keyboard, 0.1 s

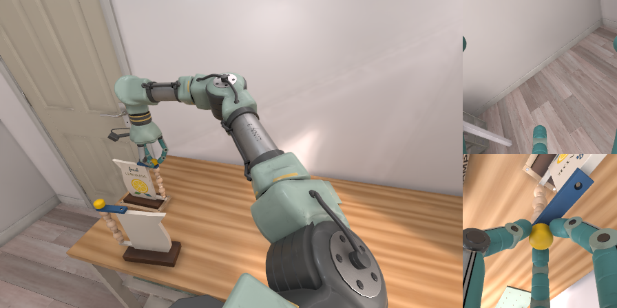R -274 363 510, 1 100 0, 14 -1 99, 20, tips 0 -17 147, 17 10 147, -15 9 146. L -566 143 -295, -83 25 50, 51 -4 86, 142, tips 0 82 147, 71 -41 147, -71 -41 147. Base. Head -56 33. Camera 1376, 0 54 84, 100 0 0

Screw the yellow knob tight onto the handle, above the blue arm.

R> e9 x15
